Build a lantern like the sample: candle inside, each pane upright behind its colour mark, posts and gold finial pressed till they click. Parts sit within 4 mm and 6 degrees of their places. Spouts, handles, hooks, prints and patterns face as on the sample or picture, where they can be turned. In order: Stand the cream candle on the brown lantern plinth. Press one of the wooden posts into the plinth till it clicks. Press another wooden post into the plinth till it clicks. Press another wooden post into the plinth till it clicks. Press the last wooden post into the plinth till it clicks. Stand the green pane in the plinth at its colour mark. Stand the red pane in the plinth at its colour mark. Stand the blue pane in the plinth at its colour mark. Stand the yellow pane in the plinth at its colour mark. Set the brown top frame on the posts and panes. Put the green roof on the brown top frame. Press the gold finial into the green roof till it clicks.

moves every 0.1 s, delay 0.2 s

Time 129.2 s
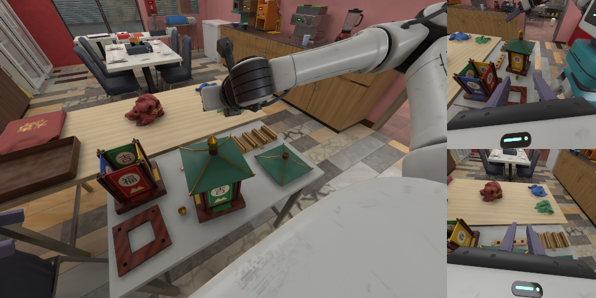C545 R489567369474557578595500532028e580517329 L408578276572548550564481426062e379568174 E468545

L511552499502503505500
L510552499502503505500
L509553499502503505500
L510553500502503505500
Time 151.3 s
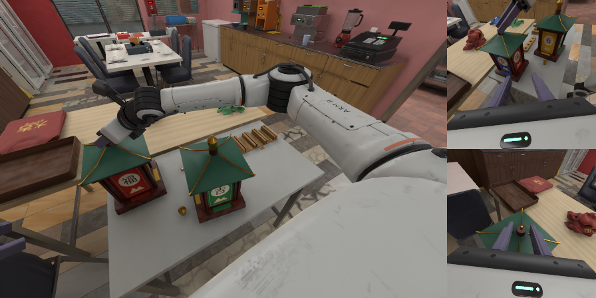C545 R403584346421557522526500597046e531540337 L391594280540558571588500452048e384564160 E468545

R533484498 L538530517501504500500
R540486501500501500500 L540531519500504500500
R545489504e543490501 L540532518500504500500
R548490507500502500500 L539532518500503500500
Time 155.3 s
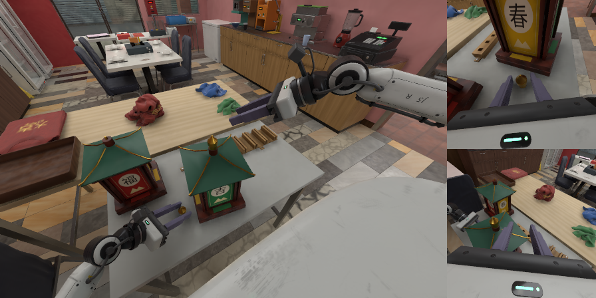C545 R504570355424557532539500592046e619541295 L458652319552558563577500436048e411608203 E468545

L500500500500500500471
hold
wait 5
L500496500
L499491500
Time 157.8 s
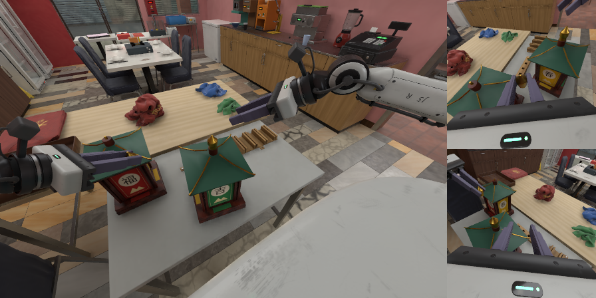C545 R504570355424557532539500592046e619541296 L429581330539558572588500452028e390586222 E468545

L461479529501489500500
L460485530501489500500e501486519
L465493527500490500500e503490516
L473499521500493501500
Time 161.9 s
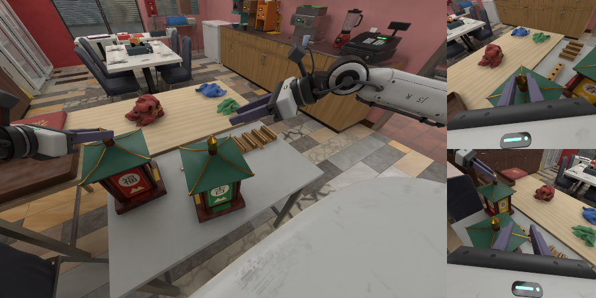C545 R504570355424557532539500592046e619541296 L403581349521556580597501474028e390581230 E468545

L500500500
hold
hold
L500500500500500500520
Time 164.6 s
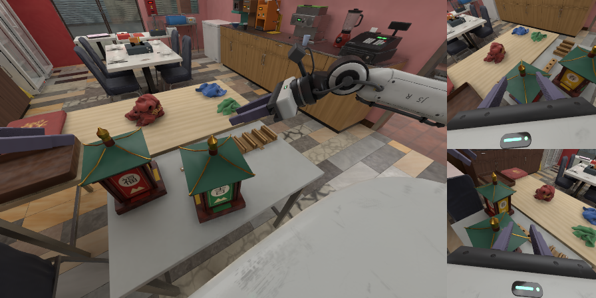C545 R504570355424557532539500592046e619541296 L396561321521558579597501474080e380574214 E468545

L499496495
L500499499
hold
hold
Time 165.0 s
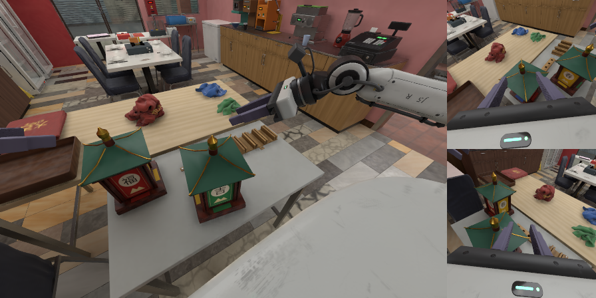C545 R504570355424557532539500592046e619541295 L395558317521558579597500474080e379573212 E468545

hold
hold
hold
hold
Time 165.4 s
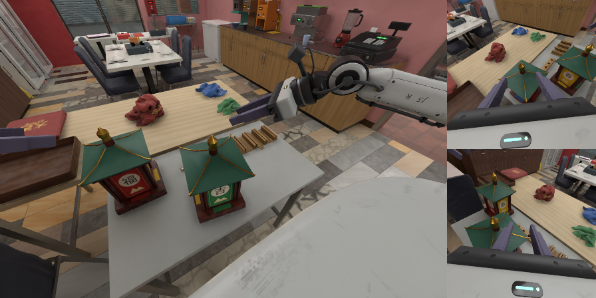C545 R504570355424557532539500592046e619541295 L395558317521558579597500474080e379573212 E468545

hold
hold
hold
hold
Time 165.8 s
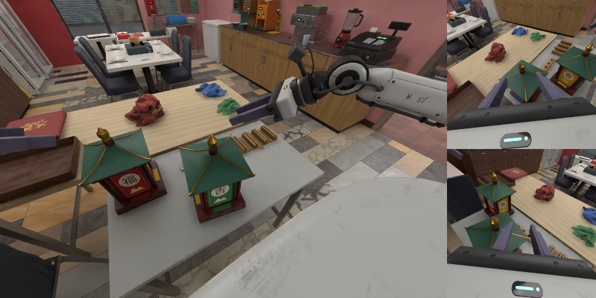C545 R504570355424557532539500592046e619541295 L395558317521558579597500474080e379573212 E468545

done
